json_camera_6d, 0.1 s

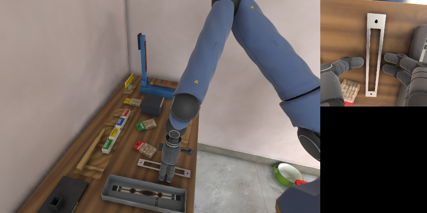R 33 275 738, -8 78 62, -21 60 -77, 46, tips 0 -35 158, 15 34 160, -15 33 160. Base. Camera 679, 7 -78 -62
{"arm": {"position": [0.033, 0.275, 0.738], "rotation": [0.974, 0.194, -0.119, -0.214, 0.596, -0.774], "gripper": 0.046, "thumb": [0.000, -0.035, 0.158], "index": [0.015, 0.034, 0.160], "middle": [-0.015, 0.033, 0.160]}, "base": [0.000, 0.000, 0.000]}

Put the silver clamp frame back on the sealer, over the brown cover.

{"arm": {"position": [0.033, 0.275, 0.739], "rotation": [0.974, 0.194, -0.119, -0.213, 0.595, -0.775], "gripper": 0.044, "thumb": [0.000, -0.033, 0.158], "index": [0.015, 0.031, 0.160], "middle": [-0.015, 0.031, 0.160]}, "base": [0.000, 0.000, 0.000]}
